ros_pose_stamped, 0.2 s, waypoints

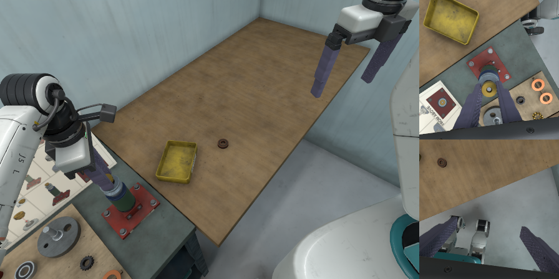R 409 -161 317, 0 0 -100, 0 -100 0, 128. L 432 426 194, 0 0 -100, -100 -9 0, 29. Base. Camera 95 249 658, 61 -16 -78, -31 -95 -6
right_pose: {position: {x: 0.4095, y: -0.1610, z: 0.3165}, orientation: {x: -1.000, y: 0.000, z: 0.000, w: 0.001}}
right_gripper: {position: 0.1280}
left_pose: {position: {x: 0.4320, y: 0.4265, z: 0.1941}, orientation: {x: -0.739, y: 0.673, z: 0.000, w: 0.002}}
left_gripper: {position: 0.0285}
base: {forward: 0.0000, left: 0.0000, turn_left: 0.000}

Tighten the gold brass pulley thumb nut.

right_pose: {position: {x: 0.4096, y: -0.1610, z: 0.3165}, orientation: {x: -1.000, y: 0.000, z: 0.000, w: 0.001}}
left_pose: {position: {x: 0.4322, y: 0.4266, z: 0.1940}, orientation: {x: -0.565, y: 0.825, z: 0.000, w: 0.002}}
left_gripper: {position: 0.0000}
base: {forward: -0.0001, left: 0.0000, turn_left: 0.000}
